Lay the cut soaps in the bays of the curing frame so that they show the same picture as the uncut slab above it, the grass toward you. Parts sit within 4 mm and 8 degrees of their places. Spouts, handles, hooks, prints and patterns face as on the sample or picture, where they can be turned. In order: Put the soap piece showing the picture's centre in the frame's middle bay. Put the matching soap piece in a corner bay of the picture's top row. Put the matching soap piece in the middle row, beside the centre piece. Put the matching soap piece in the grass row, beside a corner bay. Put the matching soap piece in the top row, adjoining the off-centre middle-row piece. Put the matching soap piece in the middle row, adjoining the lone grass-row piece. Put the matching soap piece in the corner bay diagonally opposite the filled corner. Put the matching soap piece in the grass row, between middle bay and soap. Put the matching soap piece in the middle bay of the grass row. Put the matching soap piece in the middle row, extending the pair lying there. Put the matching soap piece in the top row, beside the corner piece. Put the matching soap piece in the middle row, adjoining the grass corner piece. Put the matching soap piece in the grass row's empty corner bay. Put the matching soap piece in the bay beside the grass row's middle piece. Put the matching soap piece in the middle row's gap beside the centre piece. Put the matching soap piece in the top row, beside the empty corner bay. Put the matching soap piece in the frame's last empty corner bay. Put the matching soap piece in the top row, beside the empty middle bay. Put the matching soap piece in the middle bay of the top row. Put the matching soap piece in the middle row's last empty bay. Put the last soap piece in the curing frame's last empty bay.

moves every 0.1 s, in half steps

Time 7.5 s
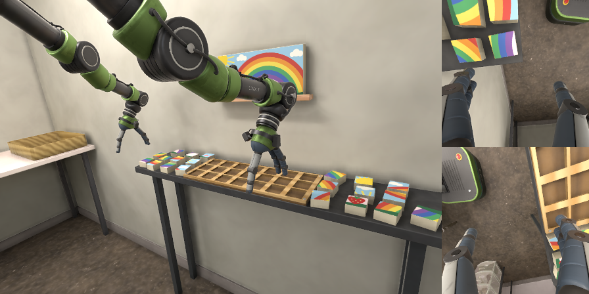C517 R527573413500600500573500568126t500425646i512574647m488574647e480487370 L385574540500600500427500432126t500575645i512426647m488426647e377474480

R498498496t500501500i500499500m500499500 L499494494t500499500i500501500m500501500
R500500496502498500500t500509500i500491500m500491500 L500496496502504498500t500491500i500509500m500509500e502502498
R503502494506494497500t500512500i500488500m500488500 L502496498502508496500t500488500i500512500m500512500e499514490
R511506487514484495500t500511500i500489500m500489500 L506498501503518492500t500489500i500511500m500511500
R514508481521474490500t500510499i500490499m500490499 L511496505505530489500t500489500i500511500m500511500
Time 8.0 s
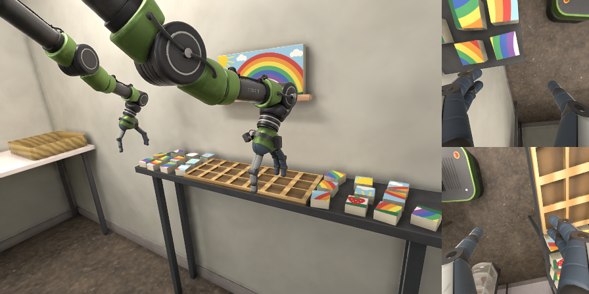C517 R528574413502600504569496572107t500437646i512561647m488561647e479489368 L386574541503600501422503437108t500563646i512438647m488438647e377476479

R517508468527460485500t500511500i500489500m500489500 L514494505509546485500t500489500i500511500m500511500
R516502456530448481500t500511500i500489500m500489500 L516490499510560483500t500489500i500511500m500511500
R510494439530440479500t500512500i500488500m500488500 L514486483511570485500t500489500i500511500m500511500
R503486427526434478500t500511500i500489500m500489500 L511482465509576489500t500489500i500511500m500511500
R492478414516432478500t500511500i500489500m500489500 L509480441508578495500t500489500i500511500m500511500
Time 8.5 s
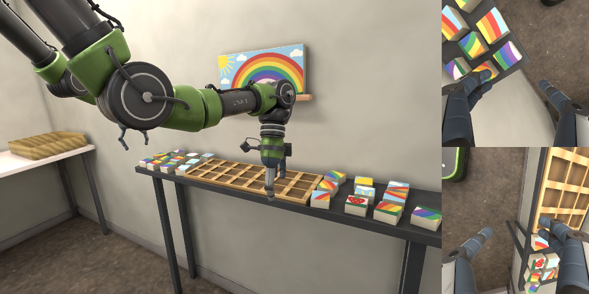C517 R531573402508596528533471590074t500454646i512545647m488545647e465504352 L389572539514599502403515480075t500547646i512455647m488455647e373493462

R485472407508430481500t500511500i500489500m500489500 L505476419506578499500t500489500i500511500m500511500
R477468400500428482500t500504500i500497500m500497500 L501474400504576504500t500497500i500502500m500502500
R472466394493428485500t500513498i500490499m500490499 L500470386505572508500t500489498i500509499m500509499
R468464390485430487500t500503500i500498500m500498500 L501466377505568510500t500498500i500502500m500502500
R465462387477430488500t500512498i500490499m500490499 L503462375503564512500t500488498i500509499m500509499
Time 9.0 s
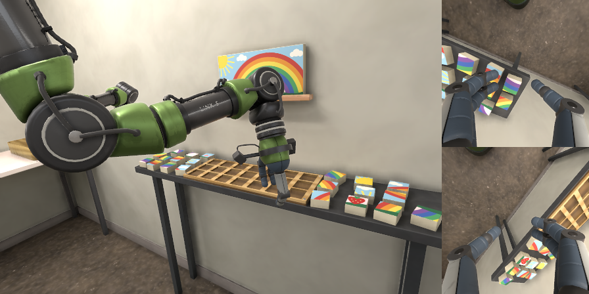C517 R525566380504596529479473594051t500466645i512535647m488535647e448512336 L389566516510599499407510535054t500536645i512464647m488464647e367509434

R463458385473432490500t500497500i500501500m500501500 L503458377503560512500t500499500i500501500m500501500
R463454385467434493500t500497500i500501500m500501500 L503454381503558512500t500501500
R466454395465442495500 L502454393503550510500
R471456408468450497500 L500456412503542510500
R477466430474464498500 L498464434503532506500
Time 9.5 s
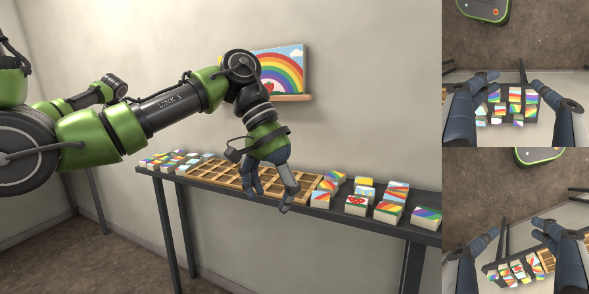C517 R518557357500600507438495579053t500464645i512535646m488535646e434514326 L390556493501600499427501568053t500535645i512466646m488466646e359514410

R485474451480476500500 L498474456502522504500
R491486473488486501500 L498486476500512502500
R495492486 L499494490
L500498496
hold
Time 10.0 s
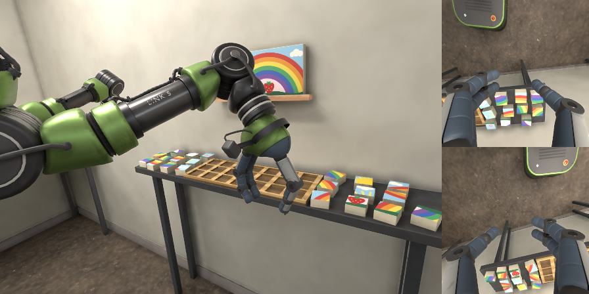C517 R517554352499600500432500573054t500464645i512535646m488535646e430514324 L390554489500600500432500573053t500536645i512466646m488466646e356514405

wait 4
L498498498
hold
hold
hold
B503499501
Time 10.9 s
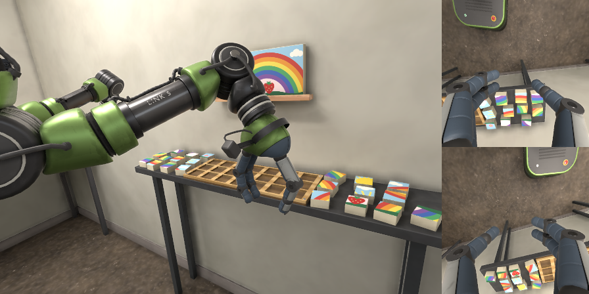C517 R517554352499600500432500573054t500464645i512535646m488535646e430514324 L389554489500600500432500573053t500536645i512466646m488466646e355514405

B509495504
B519491508
B529486512
B538482516
B546478519
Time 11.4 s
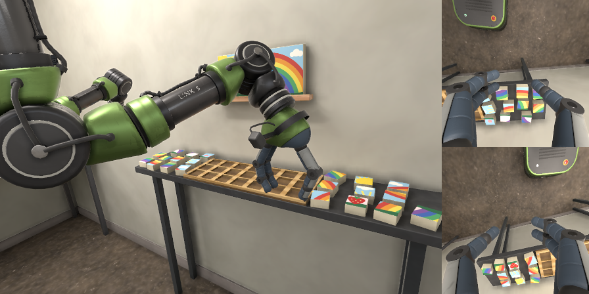C517 R530554362500600500429500570054t500464645i512535646m488535646e443514330 L397554493500600500429500570053t500536645i512466646m488466646e365514408

R506504501 B552476521
B556474523
B559473525
B561473526
B560473525
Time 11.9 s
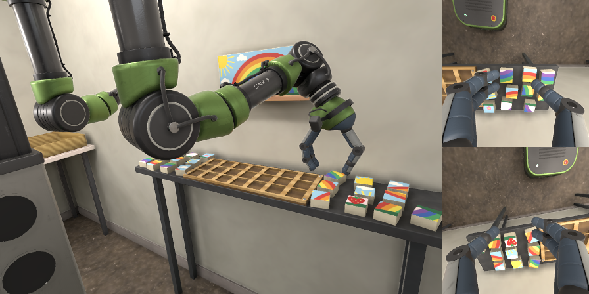C517 R561554386499600500423500564054t500464645i512535646m488535646e475514346 L417554506500600500423500564053t500536645i512466646m488466646e391514417

B558473524
B554475523
B550477521
B543480518
B535483514
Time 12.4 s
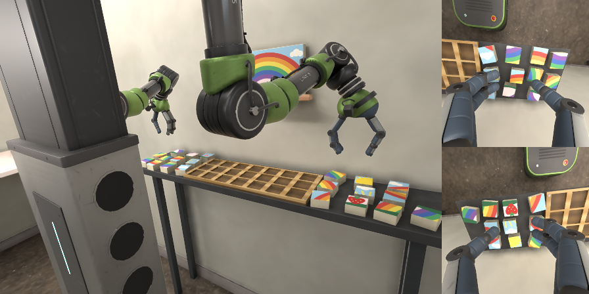C517 R585555410499600500419499558054t500464645i512535646m488535646e504514364 L433554518500600499418500558053t500536645i512466646m488466646e415514428

B525488511
B516492507
hold
hold
hold
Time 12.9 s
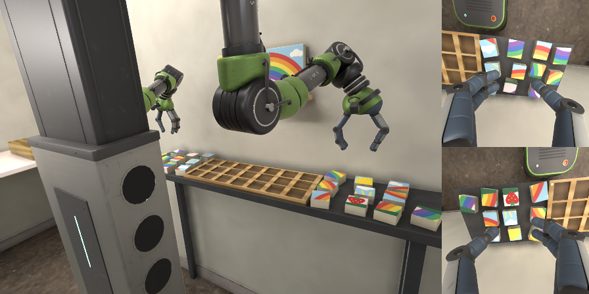C517 R590554414499600500418500557054t500464645i512535646m488535646e511514368 L436554520500600500418500557053t500536645i512466646m488466646e421514430

hold
hold
hold
hold
hold
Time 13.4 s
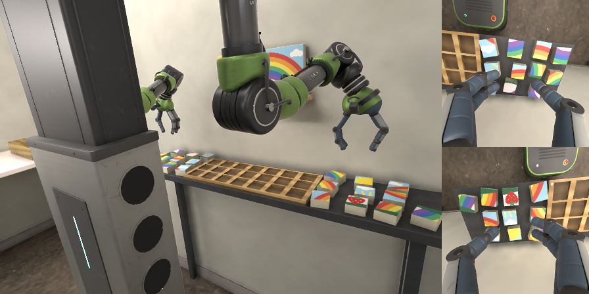C517 R590554415499600500418500557054t500464645i512535646m488535646e512514369 L436554521500600499418500557053t500536645i512466646m488466646e421514431

hold
hold
hold
hold
hold
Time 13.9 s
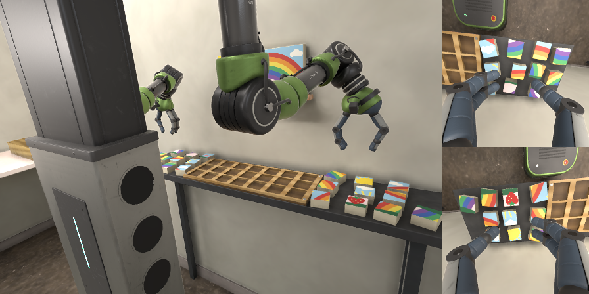C517 R590554415499600500418500557054t500464645i512535646m488535646e512514369 L436554520500600500418500557053t500536645i512466646m488466646e421514431

L498508496
L495520490500502500500
L490544483
L488564477500504500500
L485584469500506500500
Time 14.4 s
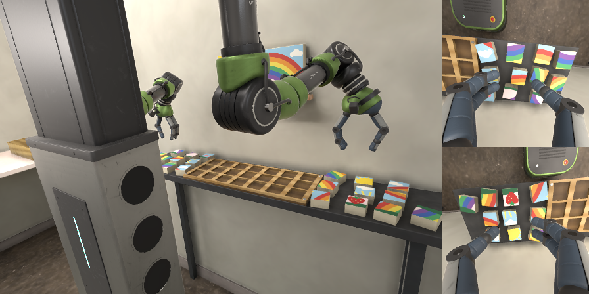C517 R590554415499600500418500557054t500464645i512535646m488535646e512514369 L434562518500600499418500558053t500536645i512466646m488466646e420514428

L483592465502508500500
L483588465502508500500
L485574469502506500500
L488558477
L491548485500504500500
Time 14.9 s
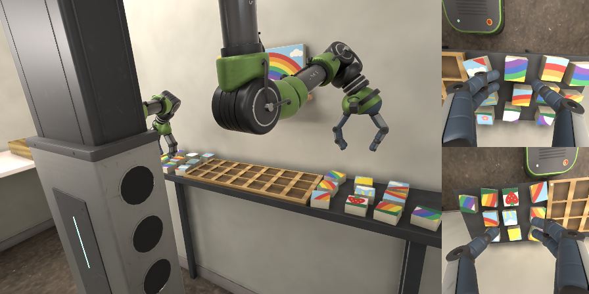C517 R590554415499600500418500557054t500464645i512535646m488535646e512514369 L431579512500600500421500562053t500536645i512466646m488466646e417513420

L495540492
L498532496
L500520498
hold
hold
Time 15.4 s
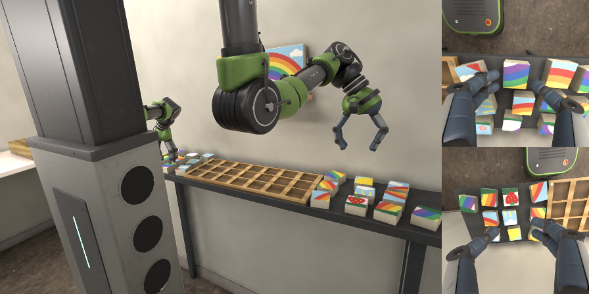C517 R590554415499600500418500557054t500464645i512535646m488535646e512514369 L431584511500600500422500563053t500536645i512466646m488466646e417513420

L498498498
hold
L498502498t500502500i500497500m500497500
L500514498
L500528498t500502500i500498500m500498500
L500536498
L500534498
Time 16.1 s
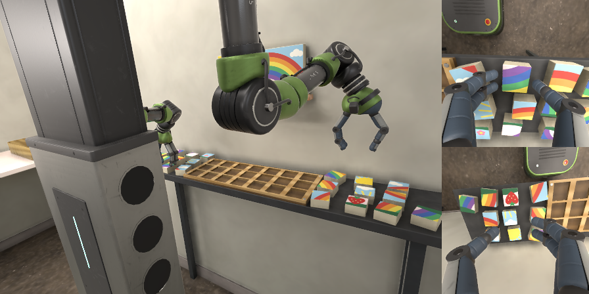C517 R590554415499600500418500557054t500464645i512535646m488535646e512514369 L431588511500600500422500563057t500537645i512463646m488463646e417513421

L500526498
L500518500
L498512498
hold
hold
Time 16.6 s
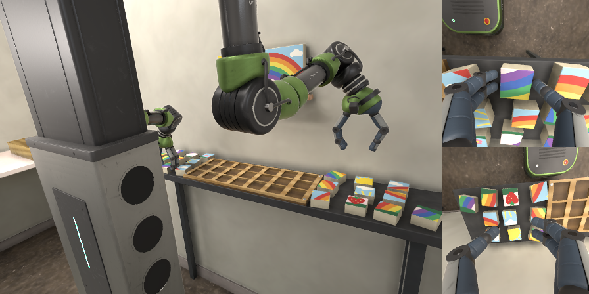C517 R590554415499600500418500557054t500464645i512535646m488535646e512514369 L431593511500600500422500563057t500538645i512463646m488463646e418513422

hold
L500498498t500496500i500504500m500504500
Lt500495500i500505500m500505500
hold
Lt500495500i500505500m500505500
Lt500495500i500505500m500505500
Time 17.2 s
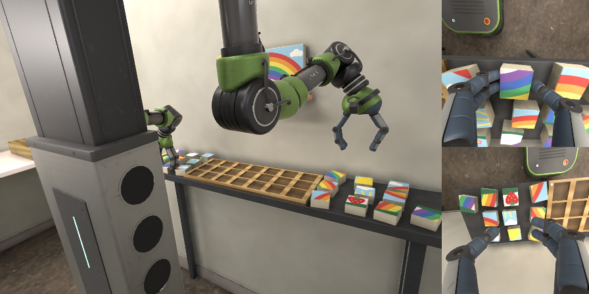C517 R590554415499600500418500557054t500464645i512535646m488535646e512514369 L431592511500600500422500563047t500533645i512469647m488469647e418513421

Lt500501500i500501500m500500501
Lt500496499i500503499m500503499
Lt500490498i500507499m500507499
L498498498t500486497i500510498m500510498
R500502500 L498486500
R505508506 L498470498t500487497i500511498m500511498
R511516513 L500452498t500487497
R518526520498498500500 L506442495
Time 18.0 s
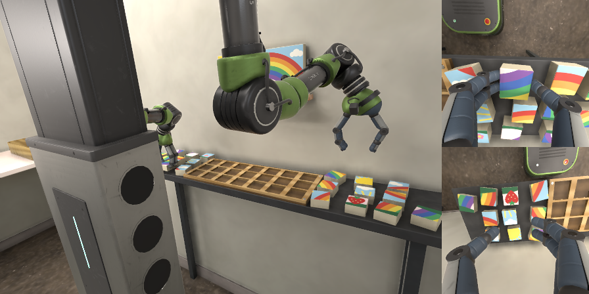C517 R591556416499600500418500557054t500464645i512535646m488535646e512514370 L431588511500600500422500562045t500531645i512469646m488469647e417513420

R525536528 L519442490
R529544533498496502500 L537452483500500498500
R534548539 L560470470500500496500
R536552541498498502500 L579486461501498494500
R536552543498498500500 L598494453501498494500
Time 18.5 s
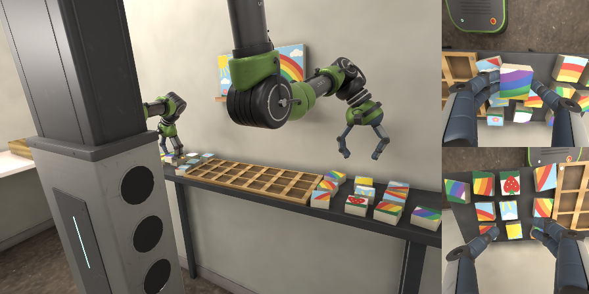C517 R597565423498600498416499555054t500464645i512535646m488535646e520514376 L440580507501600500422501562045t500531645i512469646m488469647e415513419

R536552543498498500500 L610498448501498494500
R536548541498496500500 L617498445499498492500
R534544539 L619500443499496492500
R531538535 L619500443499496492500
R525534530500498500500 L619500443
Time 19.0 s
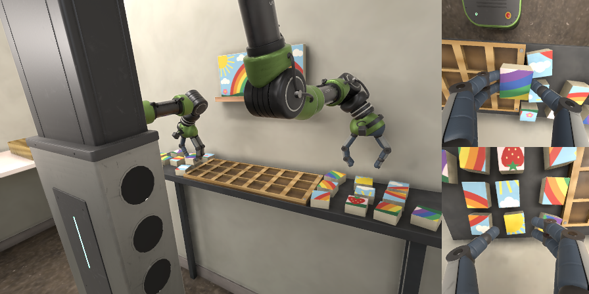C517 R605576432497600496415500553054t500464645i512535646m488535646e529511385 L465579495506600502420504560045t500531645i512469646m488469647e414514425

R518532520500498500500 L619500443499498492500
R509532511 L621498443499498492500
R505532506 L619498443499498492500
R500528500 L619498443499498492500
R498518500 L619498443501498492500
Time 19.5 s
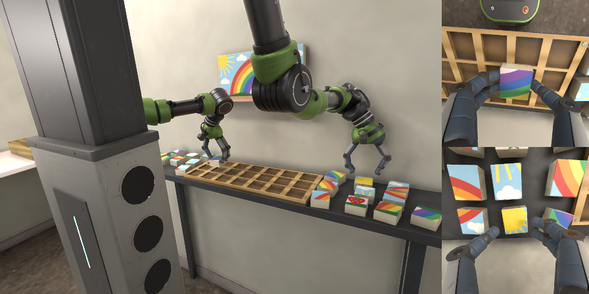C517 R608583436497600496415500553054t500464645i512535646m488535646e533510389 L492580483510599502420507559045t500531645i512469646m488469647e423514433

R498508498 L615498445499498492500
L604500450499498494500
L588502458499498494500
L567510468499498494500
L546520478
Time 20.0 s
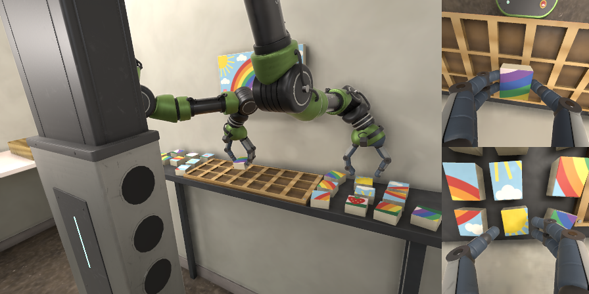C517 R608585435497600496415500553054t500464645i512535646m488535646e533510389 L514580473514599503419510558045t500531645i512469646m488469647e438513437

L523526486
L509524493
L500514498
hold
L498500500
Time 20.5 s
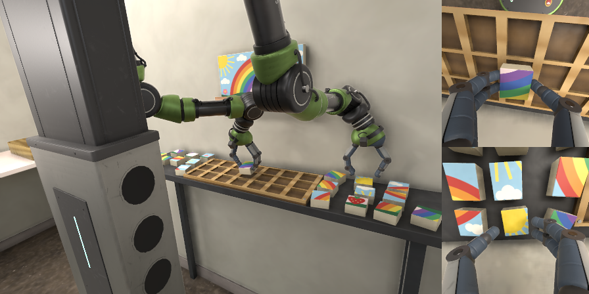C517 R608585435497600496415500553054t500464645i512535646m488535646e533510389 L517585471515599503419511558045t500531645i512469646m488469647e441512437

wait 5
L496498500
hold
hold
L498498500
hold
hold
R498512502500498500500t500498500i500502500m500502500 L498510500500498500500
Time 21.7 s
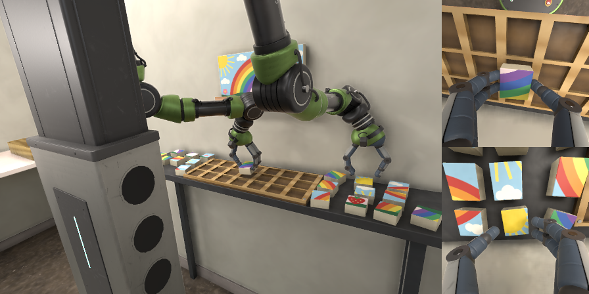C517 R608585435497600496415500553054t500464645i512535646m488535646e533510389 L517585472515599503419511558045t500531645i512469646m488469647e441512437

R498528504 L496520500
R498536504i500502500m500502500 L492522499
R498534502 L488516499
R498526500 L490510499499500508500
R498518498 L498510500497500516500
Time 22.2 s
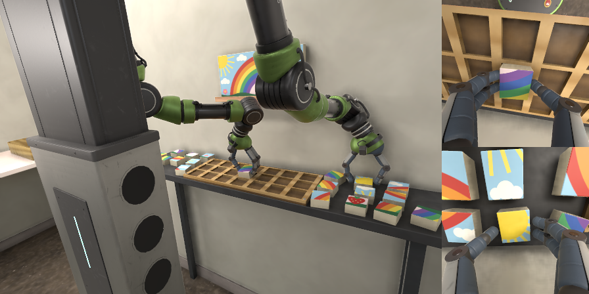C517 R608592436497600496414500552057t500462645i512536646m488536646e535509391 L516589472513599502418509557045t500531645i512469646m488469647e441512437

L506510501496500524500
L508512501496500524500
R498500500 L506506501498500518500
L502502500
hold
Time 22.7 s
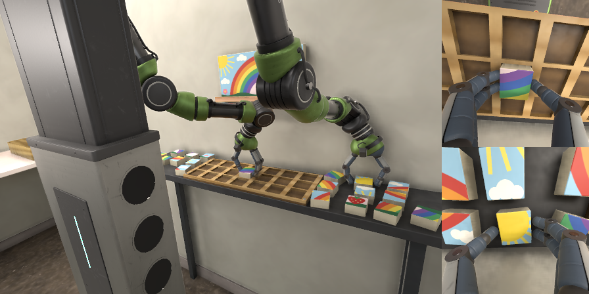C517 R608593436497600496415500552057t500462645i512536646m488536646e535509391 L517591472499600500418499557045t500531645i512469646m488469647e452508440

hold
hold
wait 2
Rt500505500i500495500m500495500 Lt500494499i500506499m500506499
Lt500499500i500500501m500500501
Ri500495500m500495500 Lt500501500i500498500m500498500
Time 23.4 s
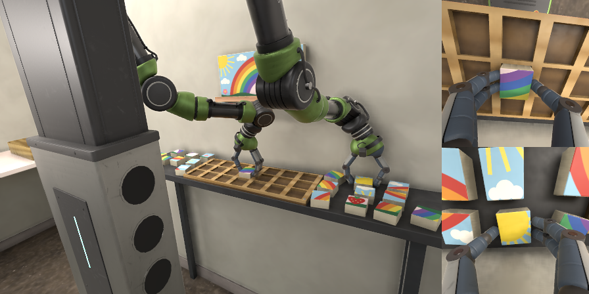C517 R608593436497600496415500552051t500465645i512534646m488534646e535509391 L517591472500600500418500557046t500532645i512469647m488469647e452508440

Rt500504500i500495500m500495500 Lt500502500i500497500m500497500
Rt500504500i500495500m500495500 Lt500503500i500497500m500497500
Rt500502500i500499500m500499500 Li500498500m500498500
Rt500507499i500496499m500496499
Rt500512497i500492498m500492498
R498490498t500513497i500490498m500490498 L498490500
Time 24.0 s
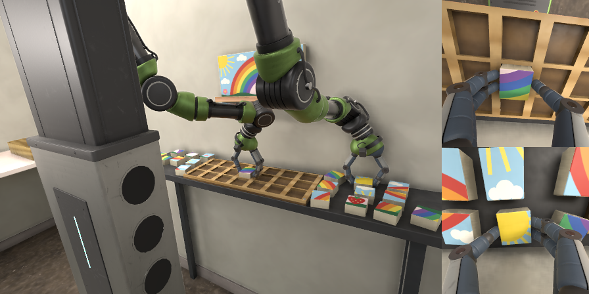C517 R608593436497600496415500552046t500468645i512531646m488531646e535509391 L517591472500600500418499557053t500535645i512465647m488465647e452508440

R498474500t500514497i500489498m500489498 L498476500
R496452500504500496500t500513497 L496458500502500498500
R492434501509502491500 L490444503504500496500
R480428504515512485500 L479440508503500494500
R465434513518526480500 L461446518503500494500
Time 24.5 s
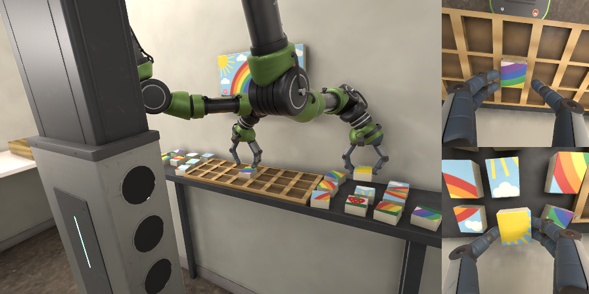C517 R607582437503600502417502555045t500469645i512531646m488531646e530511387 L516581473502600502418501557053t500535645i512465647m488465647e448510439

R442452529524546480500 L438460530
R420474546532564481500 L418478544
R399490559541578486500 L399492556498498502500
R384498569545586492500 L387498561496498504500
R374498574546588500500 L381500563497498506500
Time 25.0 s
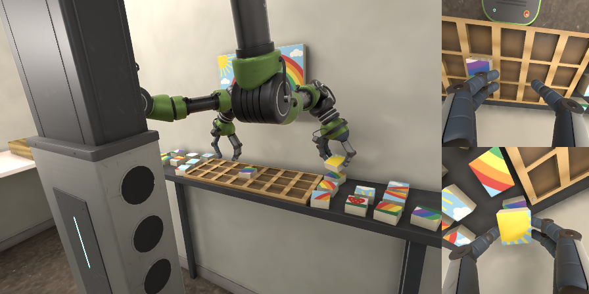C517 R588577449521595522455490589045t500469645i512531646m488531646e521513381 L497577484502600501417501556053t500535645i512465647m488465647e433513437

R370500574543588512500 L379498563497498506500
R370500576540586522500 L379498563497498506500
R370500576537586529500 L379498565496498504500
R371498580533584533500 L379500565496498504500
R371498580530584537500 L379500565496498504500
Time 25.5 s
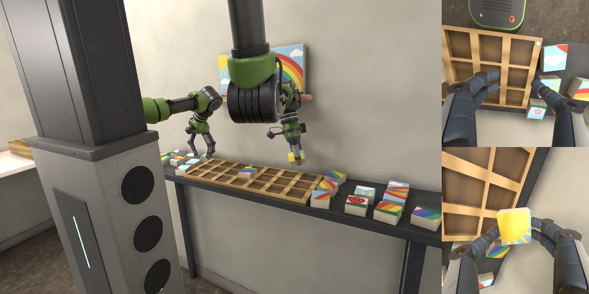C517 R560577466525591533520461590045t500469645i512531646m488531646e518513382 L470577498499600497417501555053t500535645i512465647m488465647e422514433

R373498580526584540500 L379500565496498504500
R373498580522584542500 L379500565
R371498580518584541500 L379500563498498504500
R371498582514586541500 L379500563
R371498582510588539500 L379498565
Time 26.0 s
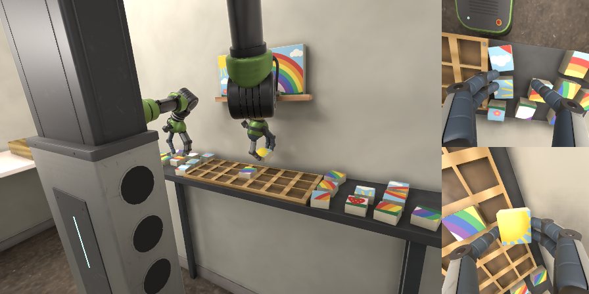C517 R532577483521593531578465552045t500469645i512531646m488531646e517512390 L444577512497600494416501554053t500535645i512465647m488465647e420514430

R371496582507588535500 L379498565500498502500
R371496582503590532500 L379498565498498502500
R371498582501590530500 L379500565
R371498584500592526500 L381500565498498504500
R371498584502592522500 L383498565
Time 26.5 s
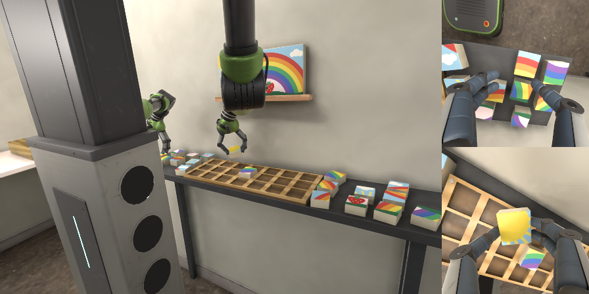C517 R505577501518597518598484489045t500469645i512531646m488531646e513508401 L418577526496600492415501553053t500535645i512465647m488465647e422514435

R379498577501588516500 L393498560
R392500570503578510500 L406502551500500502500
R415508556501560506500 L429510537498498502500
R438522542498540504500 L452520524
R462532526498522502500 L473526513
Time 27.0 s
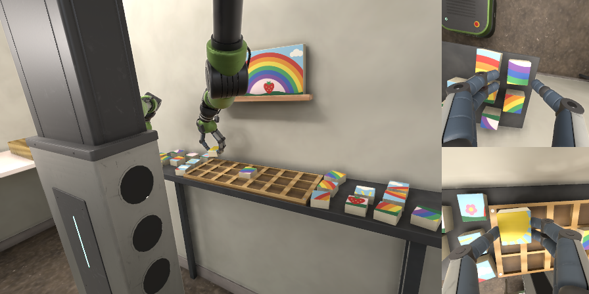C517 R484580514519598508582489445045t500469645i512531646m488531646e504502416 L400580536495599490414501552053t500535645i512465647m488465647e421513445

R481534512 L488530505
R494526503 L498522500
R500514498
hold
hold
hold
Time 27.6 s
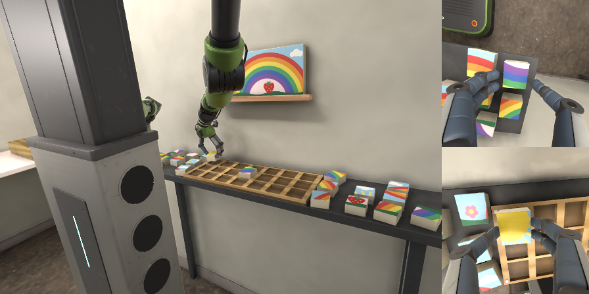C517 R483585515519598507581489443045t500469645i512531646m488531646e502498420 L399584536495599491414500552053t500535645i512465647m488465647e421513447

hold
hold
L502498498
R504496498
hold
L502498496
R500498496
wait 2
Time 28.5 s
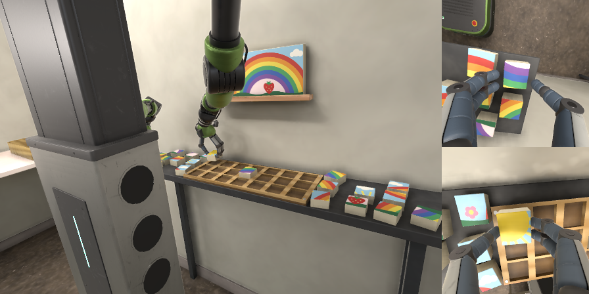C517 R483585515519598507581489443045t500469645i512531646m488531646e502499420 L400584536495599491414500552053t500535645i512465647m488465647e421513447

R500512496 L499504494506502497500
R497524494500502500500 L497510492510502495500
R493524495 L497518492510502495500
R489516495 L497522494
R494508497499500508500 L499528494
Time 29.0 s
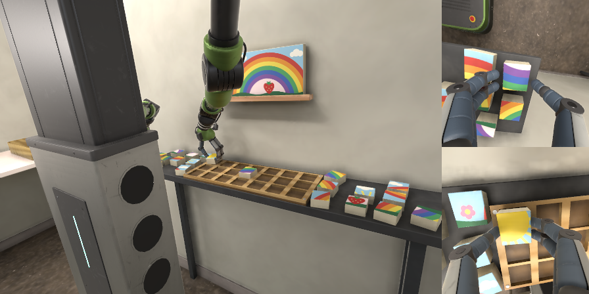C517 R482589514519598507581489442045t500469645i512531646m488531646e502497422 L399587536497600495415500553053t500535645i512465647m488465647e421513444

R502508498497500516500 L500530496
R508508499496500524500 L502526498
R510510499496500524500 L502518498
R508506499498500518500
Lt500501501
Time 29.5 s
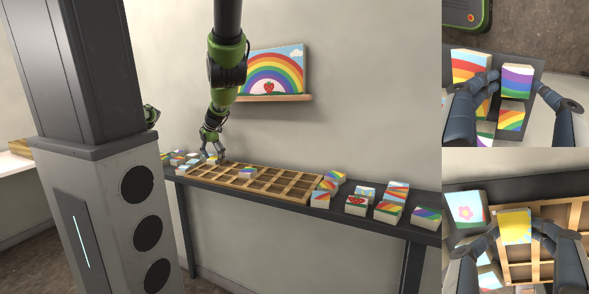C517 R483591515505600505582499442045t500469645i512531647m488531647e505495425 L399592536497600495415500553053t500535645i512465647m488465647e421513445

L500500498
hold
L500498498
Rt500509498i500491498m500491498 Lt500495500i500504500m500505500
Rt500503500i500497500m500497500 Li500505500
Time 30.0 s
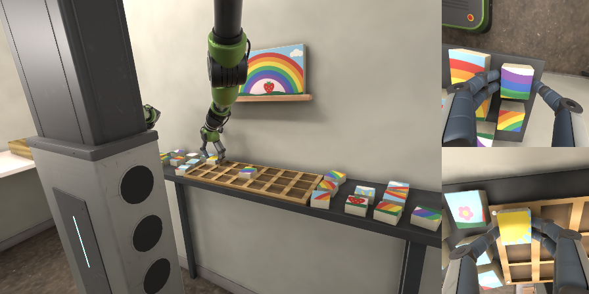C517 R483591515504600504582499442045t500469645i512531647m488531647e505495426 L399592536497600496415500553051t500535646i512467647m488467647e421513445

Rt500499500i500501500m500501500 Lt500494500i500505500m500506500
Rt500498500i500502500m500503500 Lt500499500i500505500m500506500
Rt500497500i500503500m500503500 Lt500496499i500502499m500503499
Lt500490497i500506498m500506498
Ri500502500m500502500 Lt500484496i500509498m500509498
Lt500485496i500510498m500511497
